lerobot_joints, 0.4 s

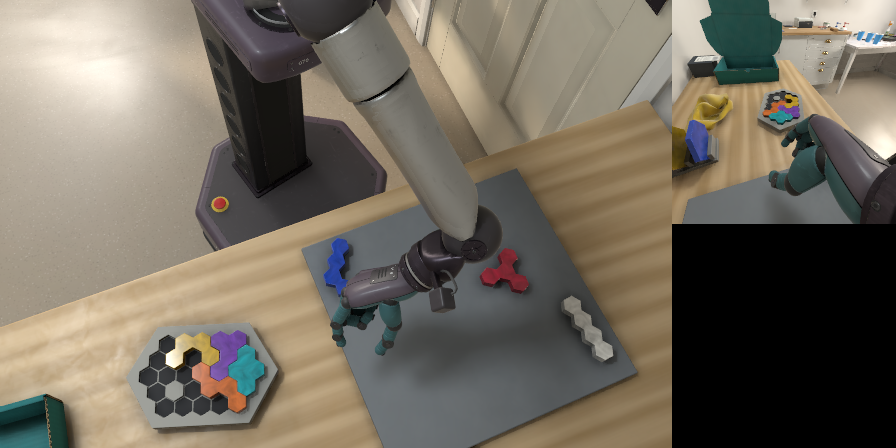R joints 22 55 24 85 107 -76 5, 576 -224 117, 37 -41 -83, -74 -68 0, 26, tips 15 18 125, 15 75 126, 6 43 74, -10 40 66, -21 39 60. Torso joints 730. Base. Camera 740 -391 1049, -33 24 -91, 59 81 0
{"j1.pos": 21.7, "j2.pos": 55.1, "j3.pos": 23.7, "j4.pos": 84.8, "j5.pos": 107.4, "j6.pos": -75.7, "j7.pos": 5.1, "grip.pos": 27, "thumb_x.pos": 15.2, "thumb_y.pos": 18.3, "thumb_z.pos": 124.5, "index_x.pos": 15.4, "index_y.pos": 75.1, "index_z.pos": 125.7, "middle_x.pos": 6.2, "middle_y.pos": 43.3, "middle_z.pos": 74.3, "ring_x.pos": -9.8, "ring_y.pos": 40.2, "ring_z.pos": 66.3, "little_x.pos": -21.3, "little_y.pos": 39.1, "little_z.pos": 59.9, "t1.pos": 729.7, "forward.pos": 0.0, "left.pos": 0.0, "turn_left.pos": 0.0}

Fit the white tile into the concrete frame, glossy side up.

{"j1.pos": 14.9, "j2.pos": 54.5, "j3.pos": 25.9, "j4.pos": 88.1, "j5.pos": 99.1, "j6.pos": -70.4, "j7.pos": 2.4, "grip.pos": 27, "thumb_x.pos": 15.2, "thumb_y.pos": 19.2, "thumb_z.pos": 124.0, "index_x.pos": 15.3, "index_y.pos": 75.3, "index_z.pos": 125.7, "middle_x.pos": 6.2, "middle_y.pos": 43.2, "middle_z.pos": 73.6, "ring_x.pos": -9.9, "ring_y.pos": 40.4, "ring_z.pos": 66.4, "little_x.pos": -21.4, "little_y.pos": 39.1, "little_z.pos": 59.1, "t1.pos": 729.7, "forward.pos": -0.2, "left.pos": -0.1, "turn_left.pos": 0.0}
